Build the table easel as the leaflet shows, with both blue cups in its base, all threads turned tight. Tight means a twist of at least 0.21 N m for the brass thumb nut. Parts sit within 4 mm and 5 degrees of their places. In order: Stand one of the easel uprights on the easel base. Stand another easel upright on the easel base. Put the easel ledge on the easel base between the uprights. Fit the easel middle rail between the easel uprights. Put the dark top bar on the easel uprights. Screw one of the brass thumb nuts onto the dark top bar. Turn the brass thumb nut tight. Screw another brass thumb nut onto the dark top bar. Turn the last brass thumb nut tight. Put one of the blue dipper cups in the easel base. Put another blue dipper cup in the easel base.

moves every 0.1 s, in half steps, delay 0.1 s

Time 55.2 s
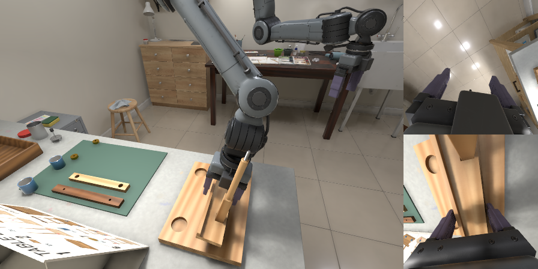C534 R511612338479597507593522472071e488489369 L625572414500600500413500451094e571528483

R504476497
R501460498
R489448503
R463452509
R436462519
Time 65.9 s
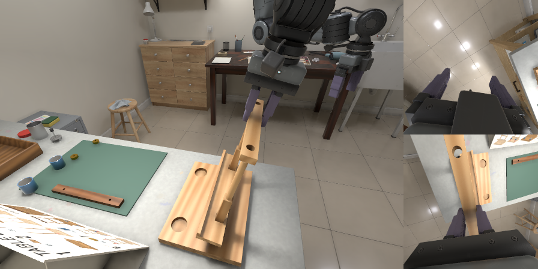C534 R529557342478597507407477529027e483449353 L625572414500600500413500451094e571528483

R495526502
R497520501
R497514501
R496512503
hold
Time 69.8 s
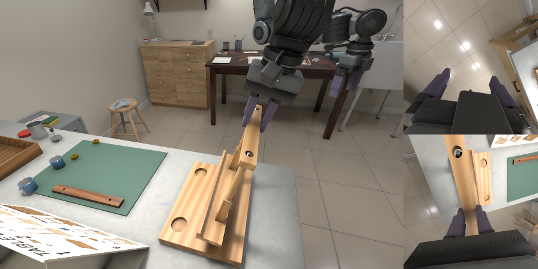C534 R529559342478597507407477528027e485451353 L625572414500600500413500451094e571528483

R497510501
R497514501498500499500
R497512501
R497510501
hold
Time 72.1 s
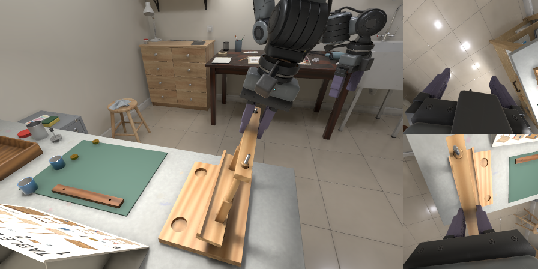C534 R527563342479597508407477528027e484454353 L625572414500600500413500451094e571528483

R494520503
R493522505
R493522505
hold
hold
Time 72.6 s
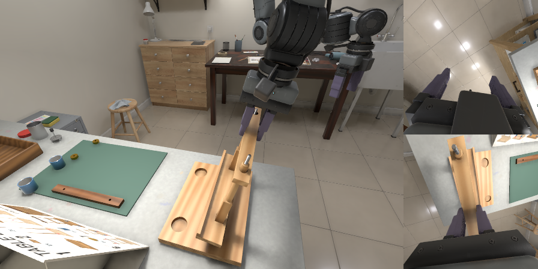C534 R527564341479597508407478528028e484454353 L625572413500600500413500451094e571528483

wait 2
R494514506
R495508504
R496502503
R499498502
R500492500
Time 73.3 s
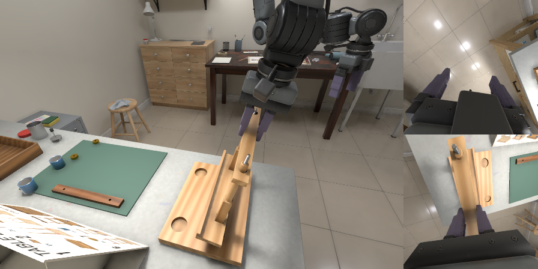C534 R527564341479597508407477528027e483454353 L625572414500600500413500451094e571528483

R500490500
R503492499
hold
hold
hold
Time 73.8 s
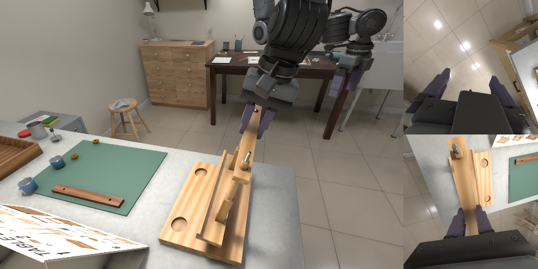C534 R527563341479597508407477528027e483454353 L625572414500600500413500451094e571528483

R499502502
R499506502502500501500
R496508503
R496510503503500499500
R497512501
R496514503
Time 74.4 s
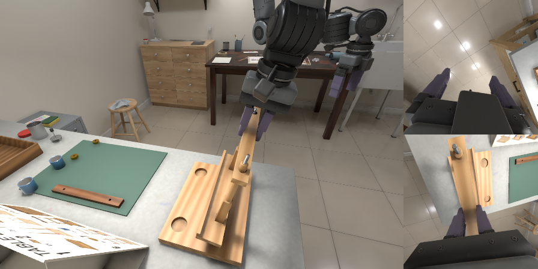C534 R527564341479597508407477527027e484455353 L625572414500600500413500451094e571528483

R495518504
R493520505
R493520505
hold
hold
R493516505
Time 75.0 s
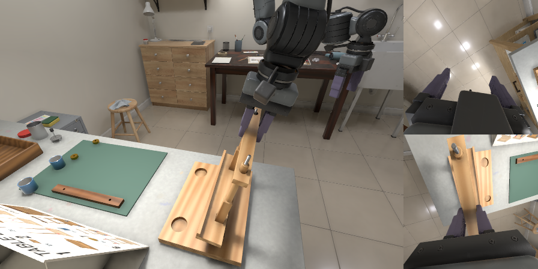C534 R527565341479597509407477528027e484455354 L625572413500600500413500451094e571528483

R493514505
R495508504e504496500
R495502504
R498498503
R499492502
R502490501
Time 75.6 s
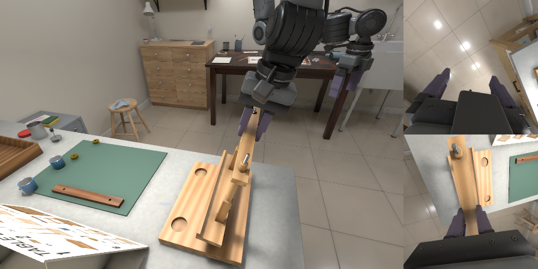C534 R526564342479597509407477527027e484453353 L625572414500600500413500451094e571528483

hold
R502496501
hold
hold
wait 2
R502500501499500502500
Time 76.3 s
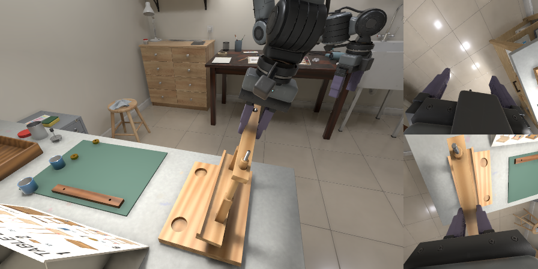C534 R527563342479597509407477527027e484453353 L625572414500600500413500451094e571528483

R502498501497500501500
R502496501496500500500
R501496498495500502500
R503496499494498503500
R504496500492498502500
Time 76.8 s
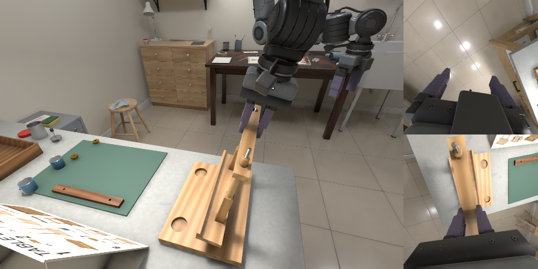C534 R527562342477597505407477528027e485452354 L625572414500600500413500451094e571528483

R502496501492500502500
hold
R500498500497498501500
hold
R500500500500500500500
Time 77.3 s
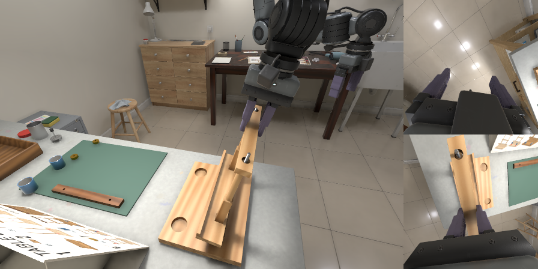C534 R528561342476597500407477528027e486451354 L625572414500600500413500451094e571528483

hold
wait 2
R501500503
R501502503
R501502503497500501500
R499504502
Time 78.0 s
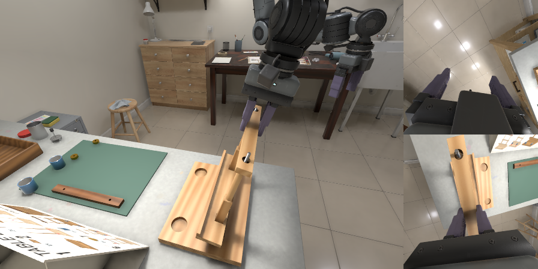C534 R528562342476597500407477528027e486451354 L625572414500600500413500451094e571528483

R500506500497498501500
R500506500496498500500
R500504500496500500500
R498504499497500501500
hold
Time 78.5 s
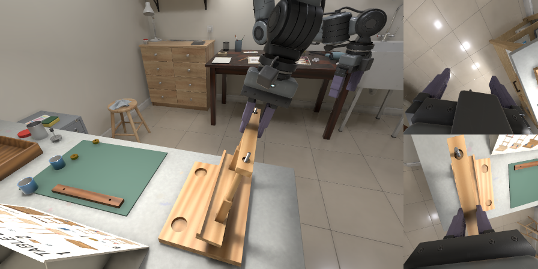C534 R527563342476597496407478528027e486452354 L625572414500600500413500451094e571528483

hold
hold
R497506501
R495516502
R492532502
R492544502
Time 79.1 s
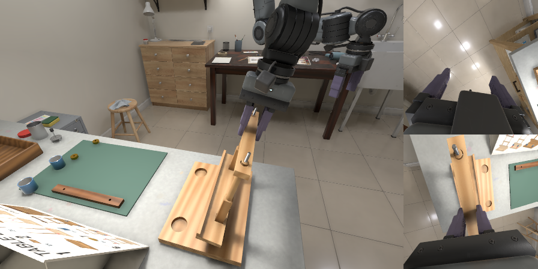C534 R526567343475597496407477528027e486455355 L625572414500600500413500451094e571528483

R488550505
R486552504
R489554503
R489554503
R489548503e497542510
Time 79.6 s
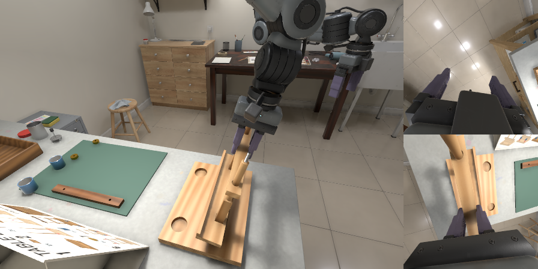C534 R523581344475597496407477528027e487463357 L625572414500600500413500451094e571528483

R489538503e498538508
R492528502
R497518501
R497512501
R499508502
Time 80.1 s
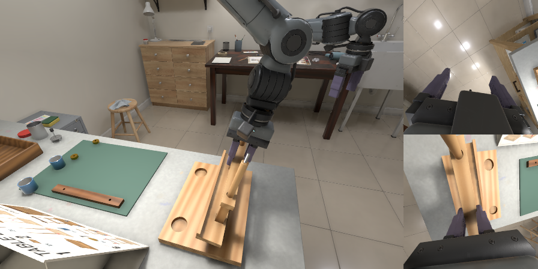C534 R521589344475597495407477528027e487471359 L625572414500600500413500451094e571528483

R499506502502500501500
hold
hold
R499504502503500499515
hold
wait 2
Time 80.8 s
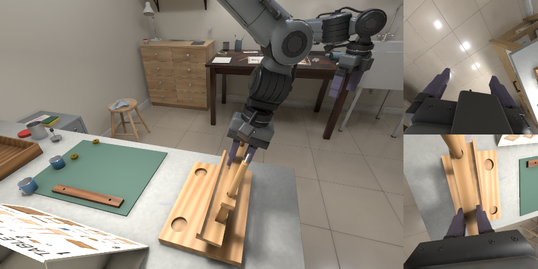C534 R521589344475597496407477528027e487472360 L625572414500600500413500451094e571528483

hold
hold
hold
R503490499503500499500
R504478500505502498500
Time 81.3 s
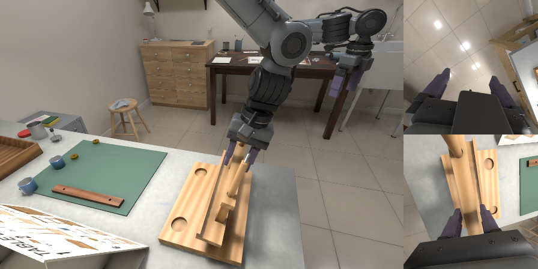C534 R521590344475597497407477528042e487471359 L625572414500600500413500451094e571528483

R504460497509504496500
R498448499514504496500
R475448507511502497500
R452456516508502498500
R428466522
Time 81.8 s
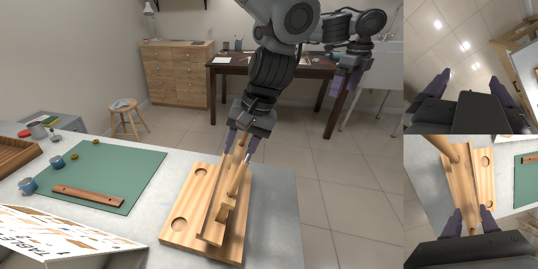C534 R518578345478597506407477528042e476462352 L625572414500600500413500451094e571528483

R418474523501504498500
R416486519498510499500
R416496515498516499500
R420510512498524499500e420494492
R421522506497530498500
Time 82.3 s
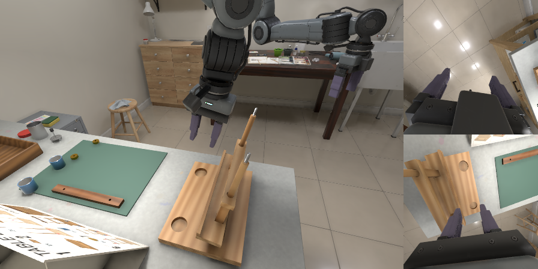C534 R496573351480598507410479538042e452458346 L625572414500600500413500451094e571528483

R423530502497534498500
R422532504497536498500
R425530503495536497500
R425530503495536497500e415524521
R423530502495536497500
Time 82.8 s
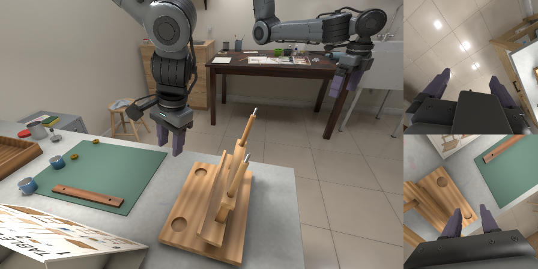C534 R476580352485598509425483564042e434461348 L625572414500600500413500451094e571528483

R421530501495534497500
R424530501495534497500
R424530501495536497500
R425530503495536497500
R423530502495534497500
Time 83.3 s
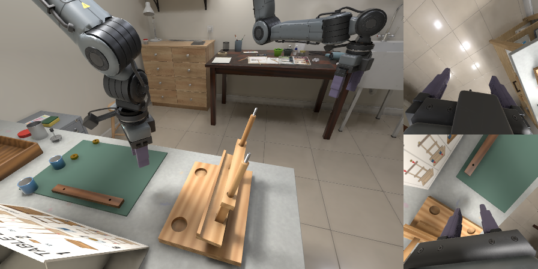C534 R453590352491599508454488588042e409465357 L625572414500600500413500451094e571528483

R424530501495534497500
R424530501495536497500
R424530501495536497500
R423530502495536497500
R423530502495536497500
